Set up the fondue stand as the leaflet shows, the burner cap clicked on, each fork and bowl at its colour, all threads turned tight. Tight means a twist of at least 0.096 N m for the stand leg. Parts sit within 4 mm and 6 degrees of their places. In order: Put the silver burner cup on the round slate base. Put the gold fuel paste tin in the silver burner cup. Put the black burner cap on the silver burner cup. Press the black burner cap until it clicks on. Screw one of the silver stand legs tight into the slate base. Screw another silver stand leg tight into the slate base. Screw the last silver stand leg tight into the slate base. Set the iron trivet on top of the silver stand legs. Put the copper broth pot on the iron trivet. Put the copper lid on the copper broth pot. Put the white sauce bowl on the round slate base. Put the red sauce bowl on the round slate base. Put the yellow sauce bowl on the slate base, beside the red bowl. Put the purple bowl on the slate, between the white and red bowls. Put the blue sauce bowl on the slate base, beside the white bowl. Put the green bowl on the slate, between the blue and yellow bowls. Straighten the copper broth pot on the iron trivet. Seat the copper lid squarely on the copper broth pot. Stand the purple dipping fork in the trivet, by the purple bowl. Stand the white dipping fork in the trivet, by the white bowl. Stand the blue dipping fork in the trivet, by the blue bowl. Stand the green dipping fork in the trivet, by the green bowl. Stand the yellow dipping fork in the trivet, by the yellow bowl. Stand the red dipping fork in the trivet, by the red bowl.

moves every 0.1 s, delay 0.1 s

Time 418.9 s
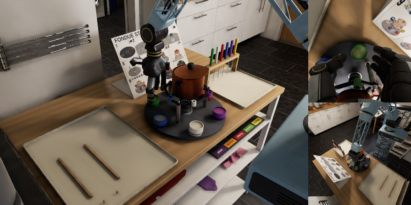C535 R503657503500600503523497597075t500450676i530547678m500548678r470548678e554498450

hold
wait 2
Rt500498501i500505501m500502500r500504500
Rt500487503i500521502m500512502r500518501
Rt500476504i500545498m500528503r500550495
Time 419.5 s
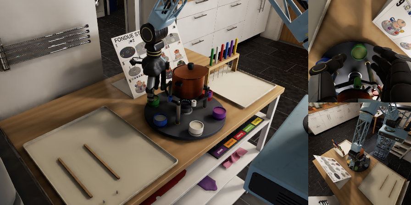C535 R503657502500600503523497597076t500449676i530550678m500549678r470549679e554498450

Rt500466501i500567482m500537500r500563485
Rt500470499i500550482m500530498r500551483
Rt500480497i500529485m500518497r500531483
Rt500489497i500514489m500507498r500516489
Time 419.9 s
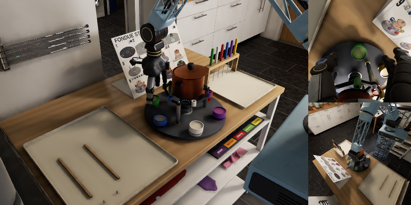C535 R503657502500600503523497597148t500416679i530613666m500586680r470613666e554498450

Rt500494497r500509493
Rt500496498
R500493500t500501499m500497500r500501499
R500481500t500505500i500504496m500493500
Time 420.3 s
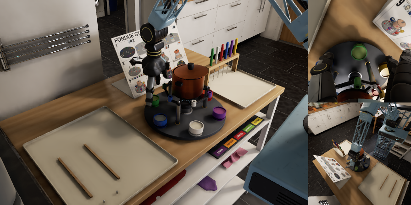C535 R503657502500600503523497597153t500409676i530621661m500590678r470623658e554497450

R502465498500497500500t500509500m500491500
R505451494500492500500t500510500m500490500
R511445487500485500500t500510499m500490499
R517445481500477499500t500508499m500490499
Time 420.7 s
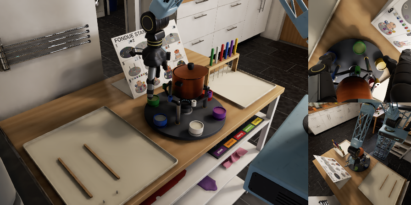C535 R504640500500600503515497599137t500419676i530620661m500579679r470623659e563485442

R522449475500469499500t500507499m500490499
R526456469500462499500t500506500m500490500e547466477
R529464466499458500500t500507500m500489500e547471478
R530474467499458500500t500507500m500488500e541476478
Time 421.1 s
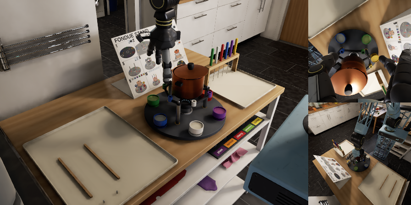C535 R514619488499600504465495594116t500427676i530620661m500566678r470623659e581469430

R527485468500461500500t500508500m500488500e533482481
R522497474500468499500t500508500m500488500
R516506482499477499500t500509500m500488500
R508515491499488500500t500509500m500488500
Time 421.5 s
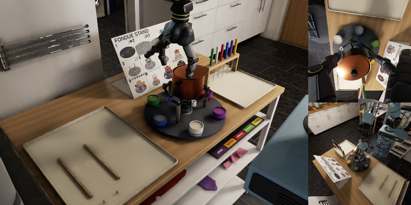C535 R525614476497600504422495563094t500435676i530620661m500552678r470623659e592464424

R502517497t500509500m500488500
R500513500t500509500m500488500
R500507500t500510500m500489500
Rt500509500m500495500
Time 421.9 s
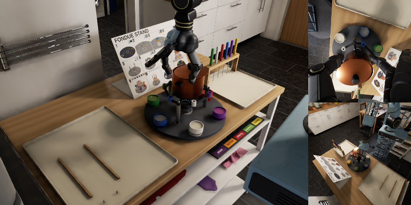C535 R526620475496600503418495558071t500444676i530620661m500538678r470623659e591465427

Rt500510500m500496500
Rt500511500
Rt500512500
Rt500508500
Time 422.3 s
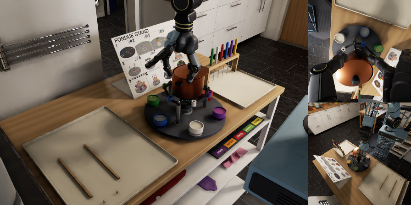C535 R526620474496600503418495558055t500455676i530620661m500533678r470623659e591465427

Rt500507498i500503497m500487497r500500499
Rt500501500i500505496m500499500r500502498
Rt500504500m500502501
R501502500i500503497r500503497
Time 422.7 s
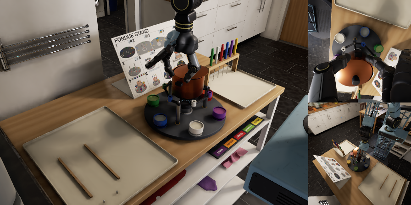C535 R526620474496600503418495558042t500462675i530620661m500527677r470620661e591465427

R502509500i500504496r500505496
R502515500m500501500
R501516500i500503497
R501514500
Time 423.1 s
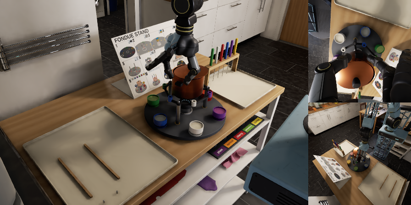C535 R527625474496600503418496558044t500465676i530621661m500532678r470622659e589467430

R501509500i500503497
R500505500500500500500i500503497
Ri500503497
hold
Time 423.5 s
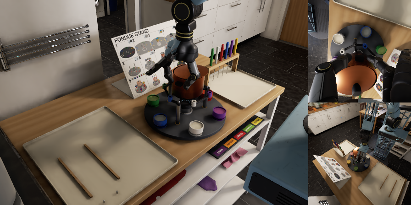C535 R527628474497600503419496558044t500465676i530619662m500532678r470623658e588469432

Ri500506494
hold
Rt500502500m500497500r500501499
Rt500506500m500494500
Rt500509500m500491500
R500500500500501500500t500511500m500489500r500502498
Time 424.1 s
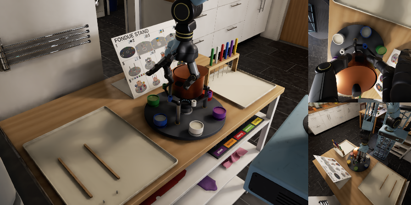C535 R527628474497600503419496558038t500468676i530619662m500529678r470623659e588469432

Rt500504499i500505495m500493498r500502498
Rt500501500i500506495m500499500
Rt500505498i500505495m500491497r500502498
Rt500515495i500502498m500478492r500499501
